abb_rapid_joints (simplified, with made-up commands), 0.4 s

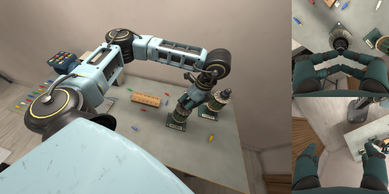R joints 24 144 4 91 -33 115 95, 273 -389 589, 0 0 -100, 0 100 0, 112, tips 19 -66 131, 19 66 131, -19 66 131, -19 -66 131. L joints 90 32 -89 106 -89 92 52, 428 71 232, 0 0 -100, 93 -38 0, 7, tips 19 12 108, 19 -11 108, -19 -6 107, -19 6 108. Torso joints 774. Base. Head 42 54. Camera 107 48 645, 43 39 -81, 67 -74 0
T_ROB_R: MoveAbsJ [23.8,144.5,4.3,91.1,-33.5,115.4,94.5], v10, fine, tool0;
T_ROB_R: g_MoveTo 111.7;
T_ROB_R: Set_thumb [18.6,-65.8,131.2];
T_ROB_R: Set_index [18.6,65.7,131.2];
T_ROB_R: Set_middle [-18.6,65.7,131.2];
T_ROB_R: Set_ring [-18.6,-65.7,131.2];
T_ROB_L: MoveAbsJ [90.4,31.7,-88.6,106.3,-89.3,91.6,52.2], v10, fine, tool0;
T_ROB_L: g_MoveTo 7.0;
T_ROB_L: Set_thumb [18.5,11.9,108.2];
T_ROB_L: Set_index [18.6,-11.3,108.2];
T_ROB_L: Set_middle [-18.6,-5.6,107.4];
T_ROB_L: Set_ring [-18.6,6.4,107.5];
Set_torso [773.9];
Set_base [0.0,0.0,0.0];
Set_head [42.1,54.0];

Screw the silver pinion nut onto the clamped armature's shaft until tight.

T_ROB_R: MoveAbsJ [23.7,144.5,4.4,91.0,-33.5,115.4,94.5], v10, fine, tool0;
T_ROB_L: MoveAbsJ [89.4,35.5,-87.8,110.3,-89.5,91.9,-7.0], v50, fine, tool0;
T_ROB_L: g_MoveTo 0.0;
T_ROB_L: Set_thumb [18.5,8.1,106.2];
T_ROB_L: Set_index [18.6,-5.6,105.1];
T_ROB_L: Set_middle [-18.6,-1.9,104.4];
T_ROB_L: Set_ring [-18.6,2.9,105.4];
Set_base [-0.1,-0.1,0.0];
Set_head [42.0,54.0];
